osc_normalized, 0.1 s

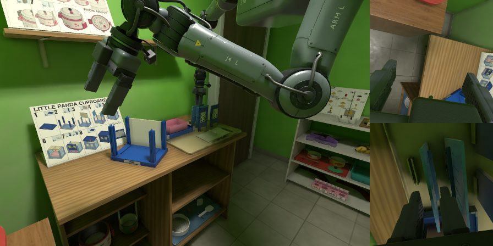R 32 -745 173, 2 -3 -100, -51 86 -4, 26. L 523 127 410, 49 -11 -86, 47 -80 37, 94. Base. Camera 424 587 500, -20 -92 -33, -98 21 2

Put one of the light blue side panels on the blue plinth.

[0.002, -0.003, -0.062, 0.000, 0.000, 0.000, 0.45, 0.000, 0.000, 0.000, 0.000, 0.000, 0.000, -1.00, 0.000, 0.000, 0.000]
